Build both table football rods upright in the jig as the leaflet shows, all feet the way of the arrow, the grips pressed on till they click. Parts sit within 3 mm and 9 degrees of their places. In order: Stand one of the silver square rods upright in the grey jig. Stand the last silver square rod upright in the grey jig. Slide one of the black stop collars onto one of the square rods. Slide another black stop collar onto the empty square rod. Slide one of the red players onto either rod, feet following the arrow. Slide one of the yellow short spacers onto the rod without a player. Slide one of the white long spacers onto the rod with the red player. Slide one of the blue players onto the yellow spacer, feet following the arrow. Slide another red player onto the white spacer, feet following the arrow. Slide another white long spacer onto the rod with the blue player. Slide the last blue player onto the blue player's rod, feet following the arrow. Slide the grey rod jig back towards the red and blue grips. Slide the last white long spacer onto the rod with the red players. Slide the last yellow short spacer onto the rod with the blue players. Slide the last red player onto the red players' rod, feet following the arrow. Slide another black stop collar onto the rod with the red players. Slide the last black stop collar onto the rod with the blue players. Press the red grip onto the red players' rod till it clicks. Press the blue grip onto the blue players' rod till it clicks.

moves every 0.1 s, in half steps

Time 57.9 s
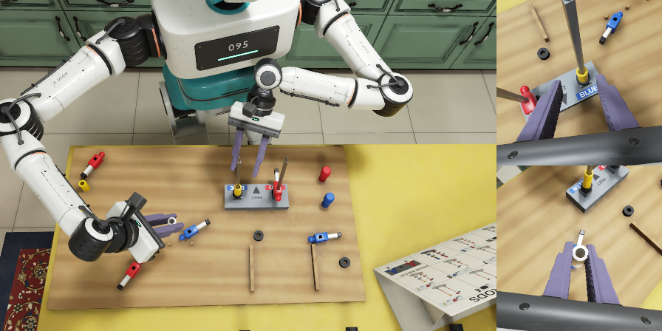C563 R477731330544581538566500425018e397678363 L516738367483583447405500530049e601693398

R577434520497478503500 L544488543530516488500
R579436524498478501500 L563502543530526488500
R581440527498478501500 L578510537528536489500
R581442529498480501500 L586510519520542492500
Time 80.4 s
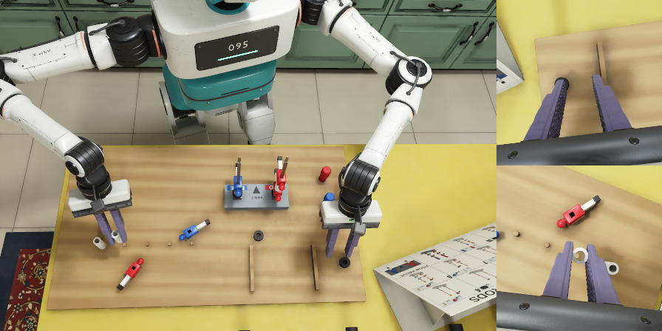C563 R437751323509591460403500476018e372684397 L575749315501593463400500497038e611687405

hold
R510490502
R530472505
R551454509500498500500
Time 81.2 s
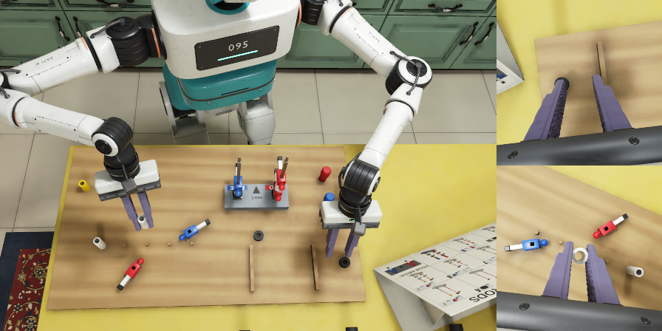C563 R458732328510592461404500473018e379680382 L575749315501593463400500497038e611687405

R581436529500494500500e549466436
R581438534499492498500e553460444
R580440536499492498500e559456448
R579440539500490500500e564456450
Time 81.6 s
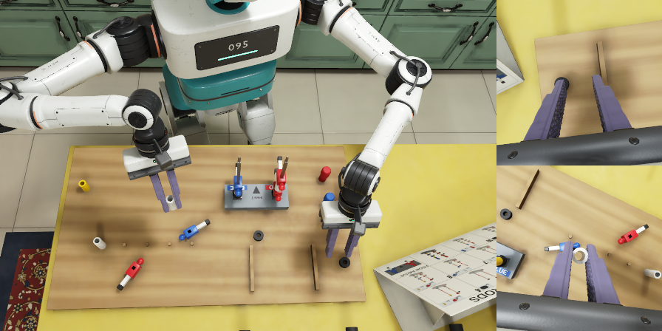C563 R475719336513591461405500468018e391672369 L575749315501593463400500497038e611687405

R580440543500490500500e568450455
R580442547502490499500
R578444548502488499500
R576444549499488498500
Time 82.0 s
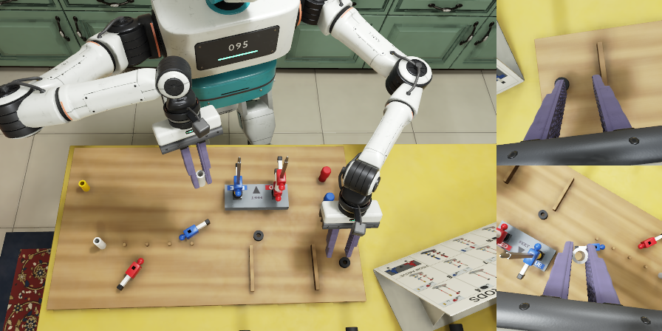C563 R492706346516592463408500460018e407661360 L575749315501593463400500497038e611687405

R578444548499488498500
R575448545500490500500
R571456540500490500500
R556474531
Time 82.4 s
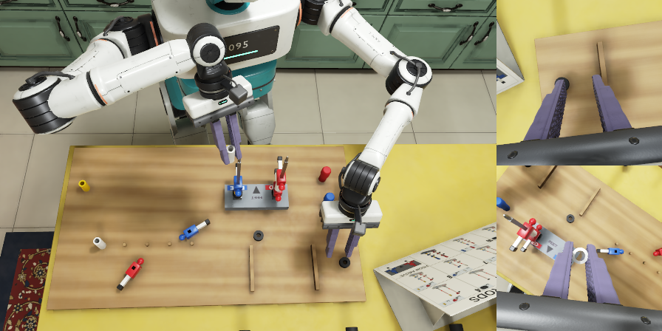C563 R508695355518591464412499453018e424651357 L575749315501593463400500497038e611687405

R538498519501496497500
R521514509e514498498
R508522503e504502498
R503522501
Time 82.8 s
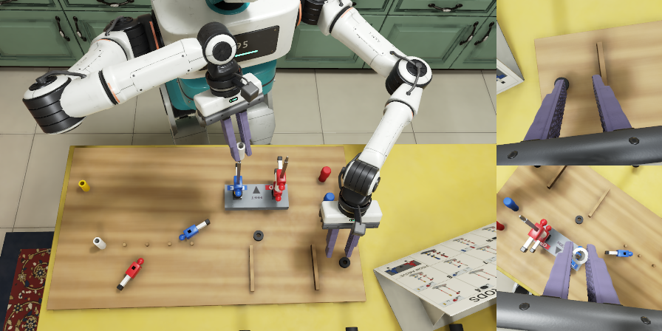C563 R512698357520591464412500452018e430649356 L575749315501593463400500497038e611687405

R500522500
R500518500
hold
hold
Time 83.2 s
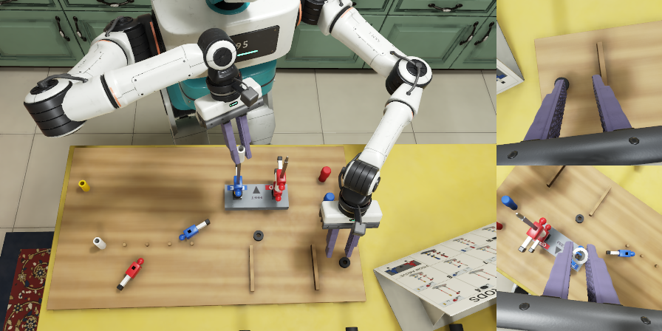C563 R512701357520591464412500452018e429651355 L575749315501593463400500497038e611687405

hold
R499514498
R499532498
R498552501
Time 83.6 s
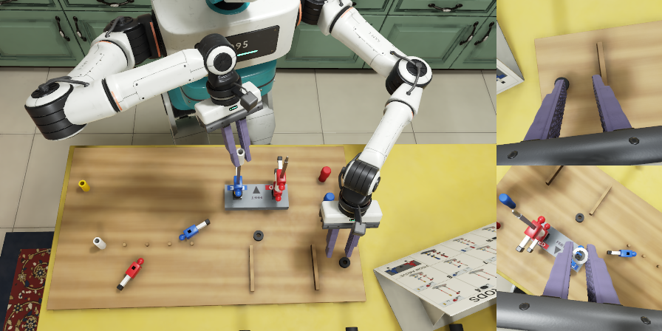C563 R512706357520591464412500452018e429652355 L575749315501593463400500497038e611687405

R500568500
R500586500
R500596500
R500596500e507542486
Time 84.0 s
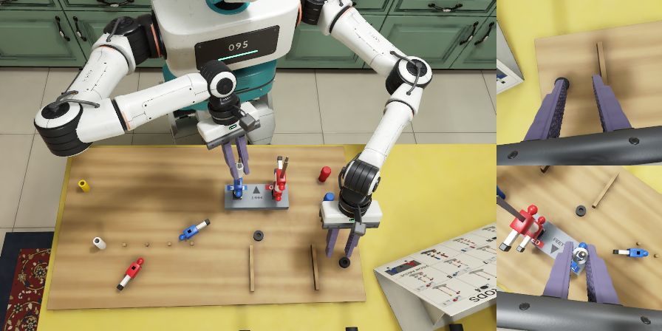C563 R512725357519591464412500452018e430661351 L575749315501593463400500497038e611687405

R501586502
R501560502
R500536500500498500518
R498516501
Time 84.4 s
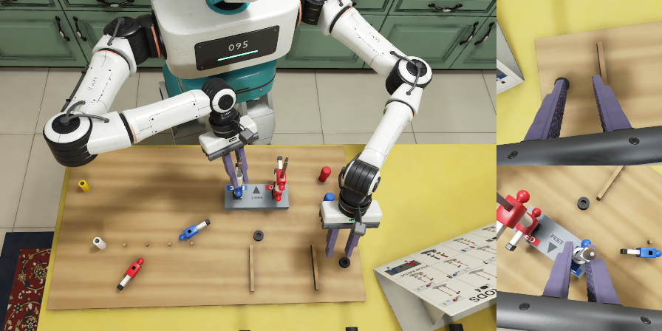C563 R512736357520591464412500452018e431667349 L575749315501593463400500497038e611687405

R498504501
R500500500
hold
hold
R500500500
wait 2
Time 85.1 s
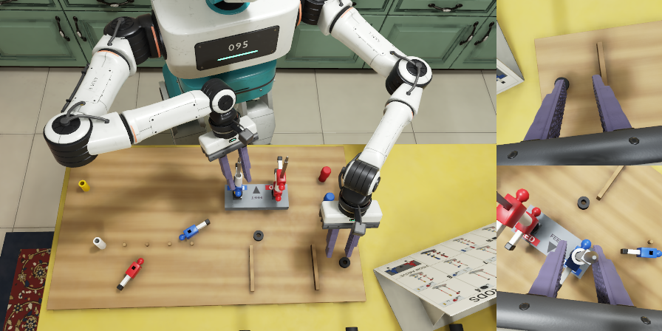C563 R512737357520591465412500452036e431668349 L575749315501593463400500497038e611687405

R495476509
R489450520500502500512
R483434527
R478430526501502502500
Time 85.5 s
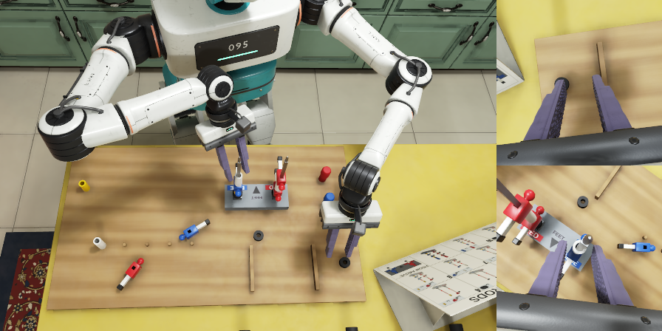C563 R510728361520591464412500452036e430663351 L575749315501593463400500497038e611687405

R468444517503508503500e479462517
R452466505508518503500
R431488490513530505500
R415504477518542506500
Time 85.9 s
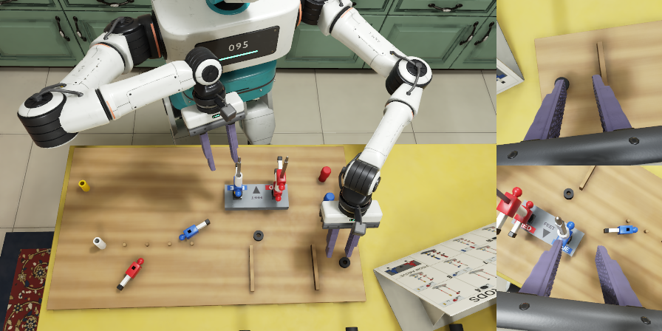C563 R500720362513594467407501465048e422658354 L575749315501593463400500497038e611687405

R409520468520550507500
R408530465521554504500
R417536461520558502500
R429540460518560501500e446528522
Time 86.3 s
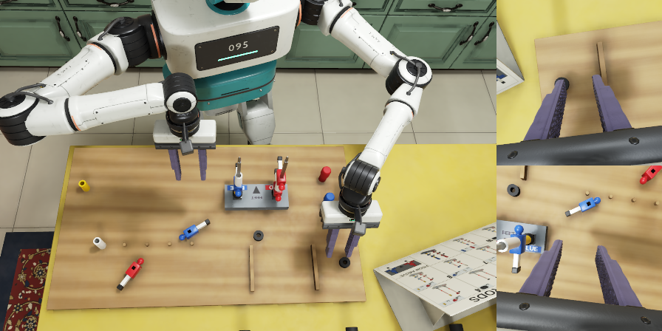C563 R480725355500598480400501505048e406666359 L575749315501593463400500497038e611687405

R450542458517560499500
R469542456514562497500
R489546457511562495500
R508548456508560494500
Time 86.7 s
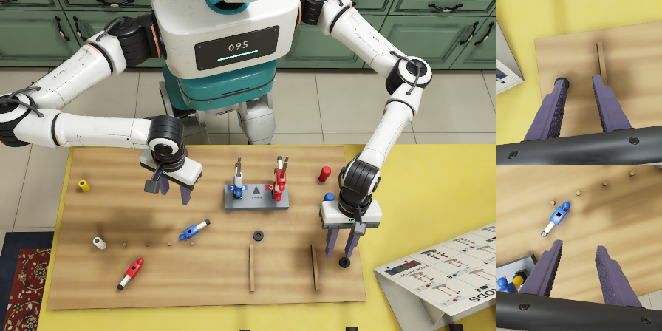C563 R473735345496600493413500550048e401672361 L575749315501593463400500497038e611687405

R527556456508560494500
R541566457506556493500
R541574464502544495500e536524477
R535576475500530496488e529526481
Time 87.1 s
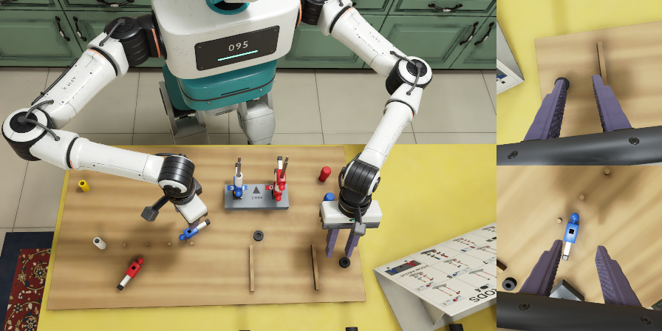C563 R480749336499600500440499580048e408677356 L575749315501593463400500497038e611687405

R521572487499514498500e517528489
R509562496499504498500e507524495
R503536501
L500498500
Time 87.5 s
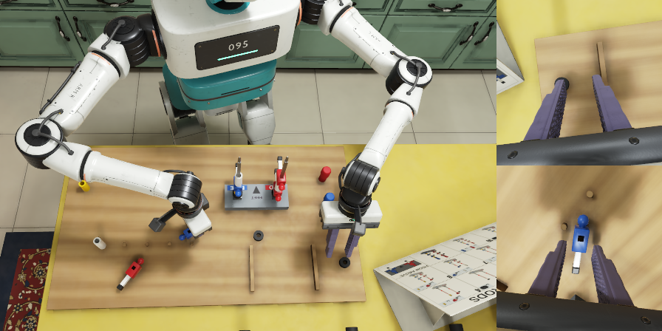C563 R482762335500600500446500584036e411682354 L575749315501593463400500497038e611687405

R500500500
hold
hold
hold
R500518500
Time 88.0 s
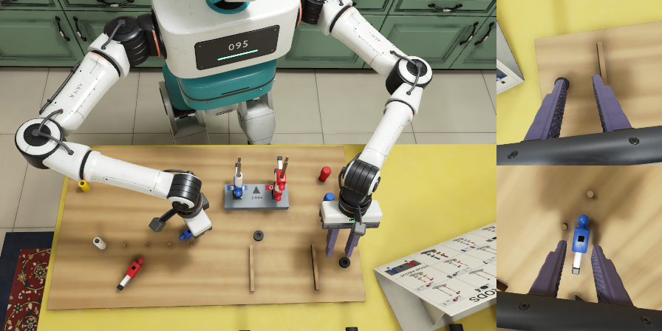C563 R483762335500600500446500584036e411682354 L575749315501593463400500497038e611687405

R500534500
R500536500
R500524500
R501514502
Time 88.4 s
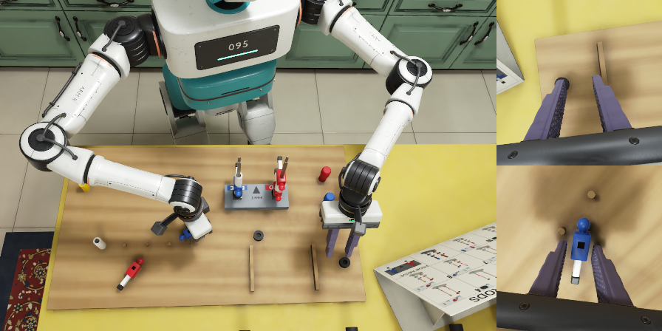C563 R482768335500600500446500584036e411685354 L575749315501593463400500497038e611687405

R500504500
hold
R500500500500500500464
R500500500
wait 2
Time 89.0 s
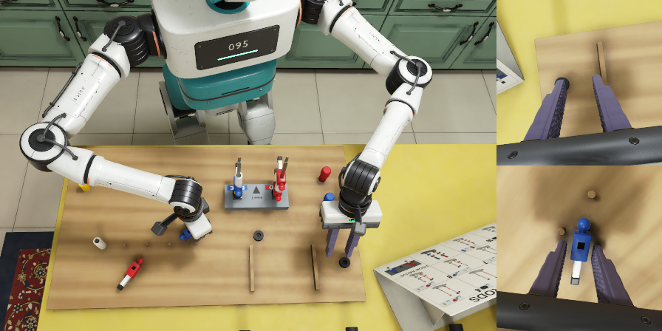C563 R482769335500600500446500584026e411685354 L575749315501593463400500497038e611687405

hold
hold
R500494500
R500470500
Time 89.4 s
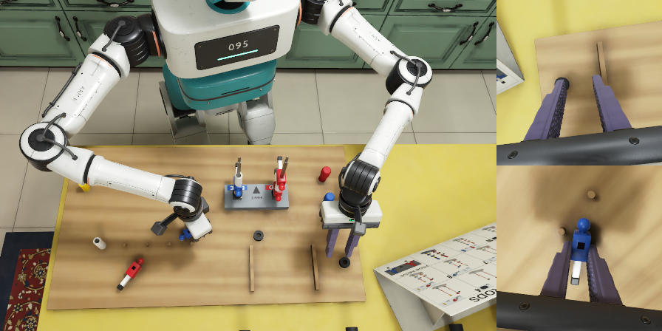C563 R482768335500600500446500584021e411685354 L575749315501593463400500497038e611687405

R500444500
R500432500
R500436500
R500462500
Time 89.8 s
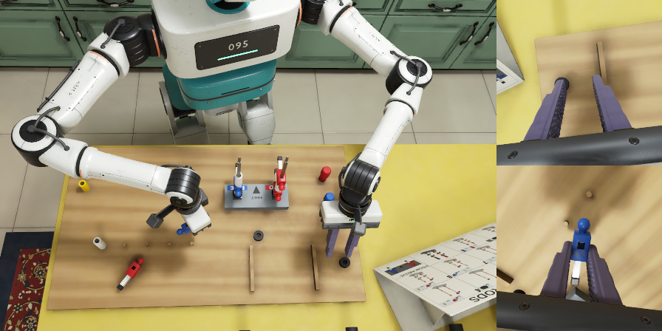C563 R482754335500600500446500584021e410680354 L575749315501593463400500497038e611687405

hold
R500500500
hold
R503496501500498500500
R506476510500494500500
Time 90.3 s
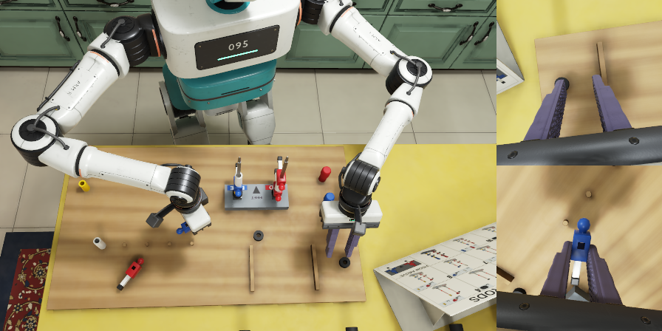C563 R482754335500600500445500584021e410679354 L575749315501593463400500497038e611687405

R511452521500488500500e504472500
R511430532498482501500
R510414539501478502500
R505406543501474502500
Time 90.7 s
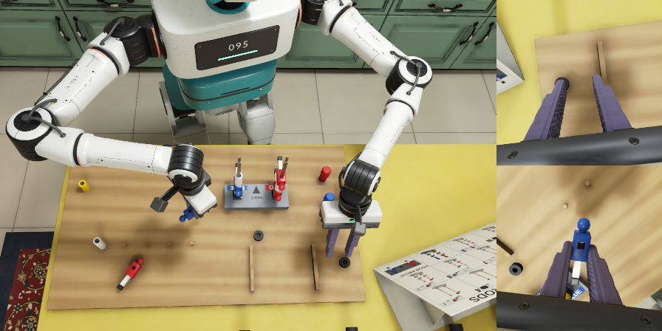C563 R485739341500600499435501576021e411672355 L575749315501593463400500497038e611687405

R501404545501472502500
R500402543500468500500
R506402541502462499500
R520406539503456501500
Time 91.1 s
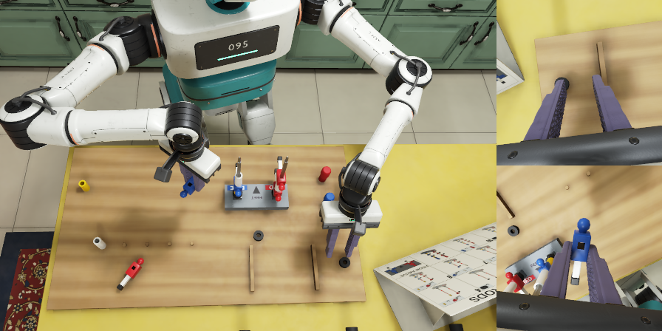C563 R485718351500600499418501558021e411664357 L575749315501593463400500497038e611687405

R539412536501452502500e548452495
R560422536501448502500e565446495
R575436534502448499500e575442499
R581458529502452499500e577456498
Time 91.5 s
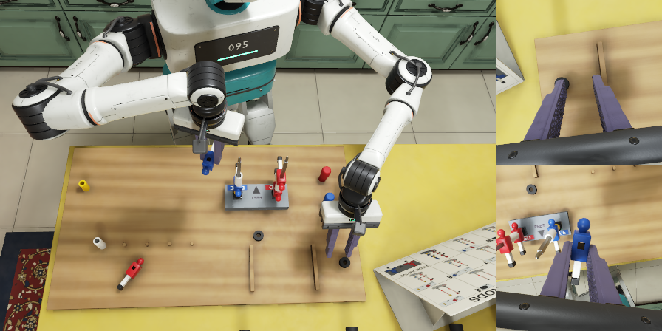C563 R497701359499600499403499523021e425652356 L575749315501593463400500497038e611687405

R577476524502458499500e574476496
R559496517501470497500
R539512510499482498500
R519522503499492498500
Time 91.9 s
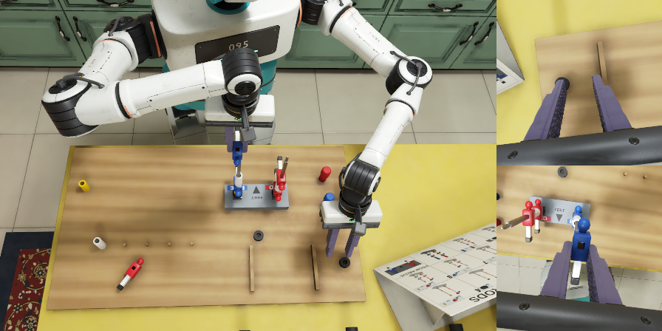C563 R510699363499600500400499499021e438649355 L575749315501593463400500497038e611687405

R507524501
R500524500
R499520498
R500512500
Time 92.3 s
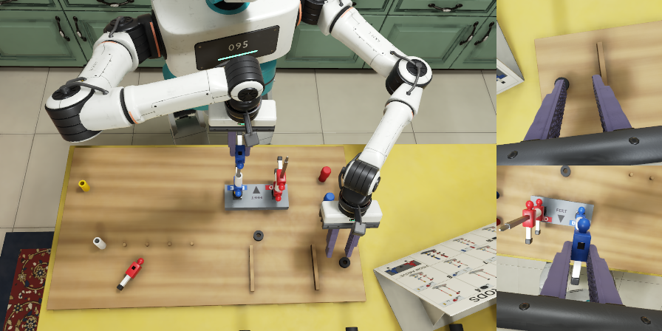C563 R511704363500600500400500498021e438652354 L575749315501593463400500497038e611687405

hold
hold
hold
R500514500
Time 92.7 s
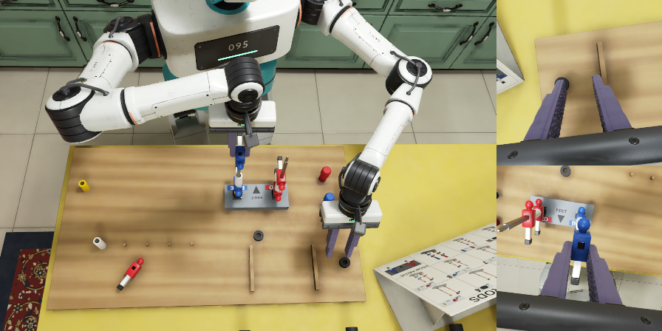C563 R511705363500600500400500498021e438652353 L575749315501593463400500497038e611687405

R500530500
R499548498
R499562498
R500574500
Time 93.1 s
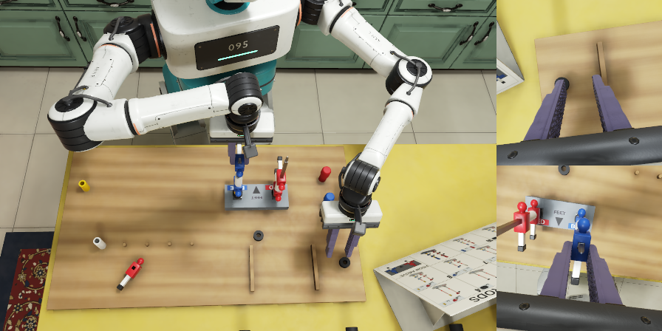C563 R511716363500600500400500498021e438656352 L575749315501593463400500497038e611687405

R500578500
R500560500
R500536500500500500517
R498516501
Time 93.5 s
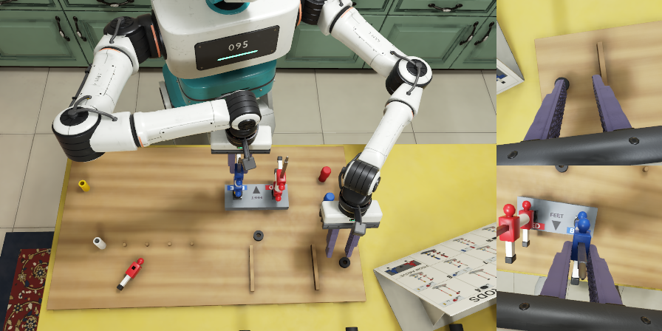C563 R511728363500600500400500498021e437663350 L575749315501593463400500497038e611687405

hold
hold
hold
hold
hold
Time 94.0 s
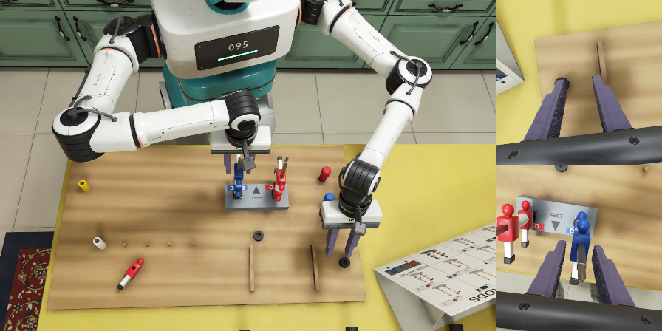C563 R511728363500600500400500498038e437663350 L575749315501593463400500497038e611687405

hold
R502472499
R502444499500500500508
R500432500
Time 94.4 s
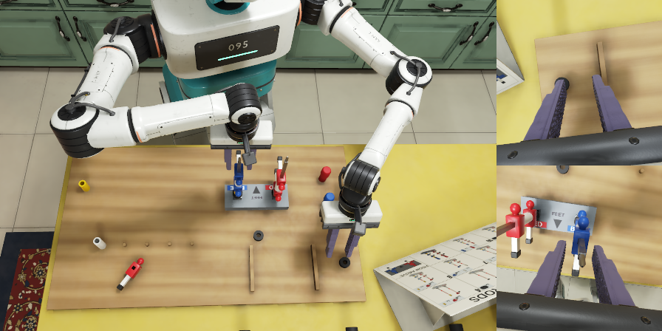C563 R511720363500600500400500498038e437660350 L575749315501593463400500497038e611687405

R496438500500498500500
R480460493497498499500
R461486484496496500500
R437508474491494499500
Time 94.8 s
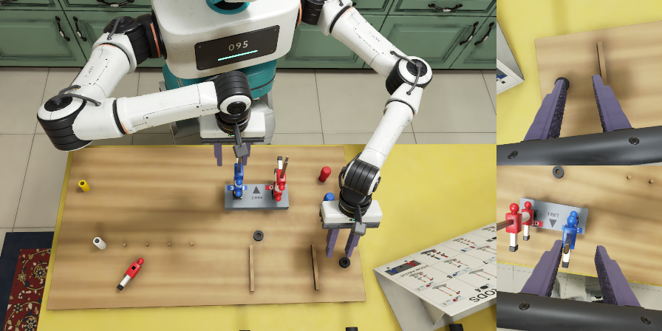C563 R505713360501600497400500495047e433657352 L575749315501593463400500497038e611687405

R418524464489494500500e413516514
R400536461488494503500
R392544458488492503500
R394550457486492503500
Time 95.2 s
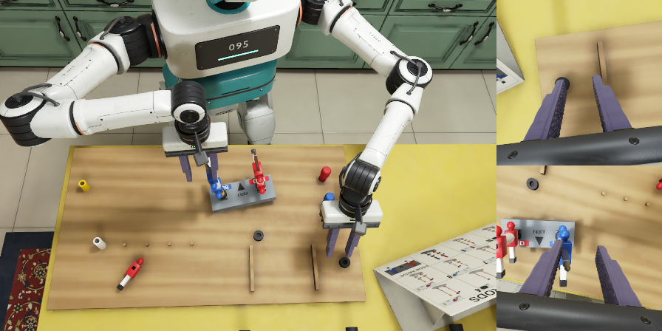C563 R487720352504599488401503489048e412662357 L575749315501593463400500497038e611687405

R396550458487494505500
R394550457487494505500
R394560457489494505500
R388578453490496508500
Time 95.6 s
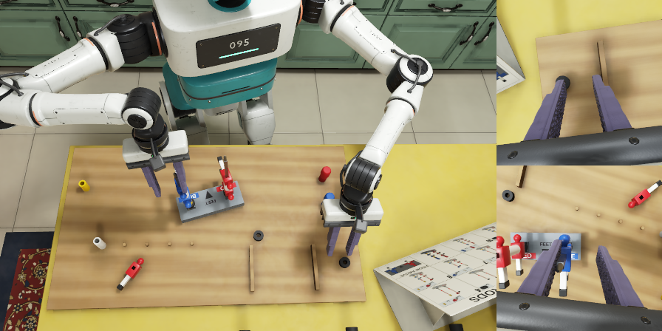C563 R470722344512597477402508483051e391671369 L575748316501593463400499497038e611687405

R497506493502500499500
R516506502506502504500
R507508491497500508503
hold
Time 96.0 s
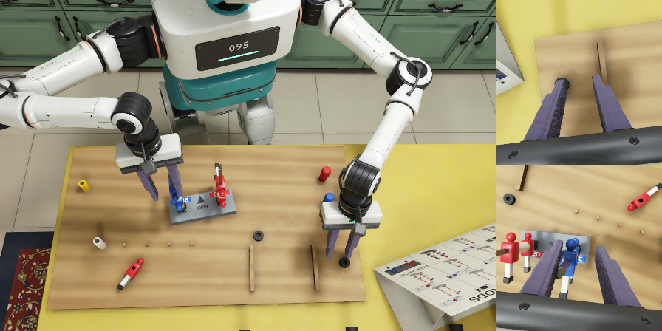C563 R470722343514597479402510483047e388673372 L575749314501593463400500497038e611687405

hold
hold
hold
R505484502498500512500
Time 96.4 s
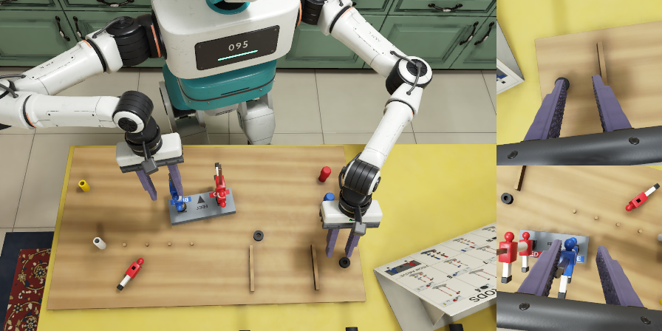C563 R469722343511597478402508483050e389673371 L575748315501593463400500497038e611687405

R510462502496500521500e551456462
R513444501
R509438501
R505438502501500502500
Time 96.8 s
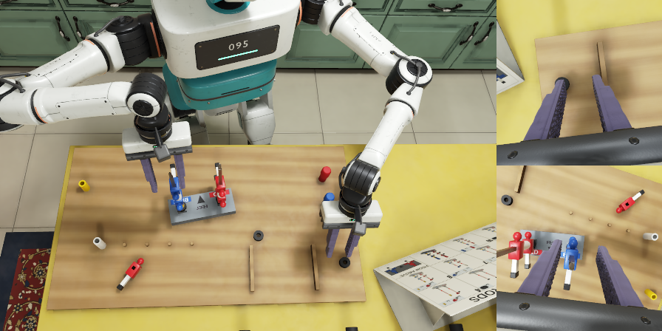C563 R471711343503597476401499483050e396665366 L575749315501593463400500497038e611687405

R504438500
R502436499500498500500
R498436501497494499500e505466511
R491446499493482499500e486470523
